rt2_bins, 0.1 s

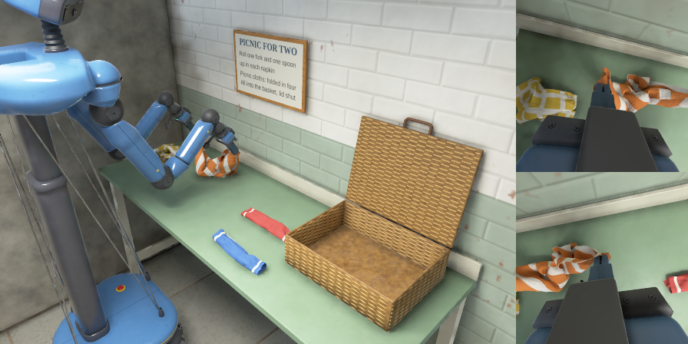R 616 -210 1005, 52 0 -86, 0 -100 0, 2. L 605 109 1025, 57 0 -82, 2 -100 1, 2. Base. Camera -393 -1532 1772, 58 67 -47, 75 -67 -3

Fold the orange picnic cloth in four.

0 127 124 132 128 125 128 246 130 127 128 129 128 127 247 128 128 128
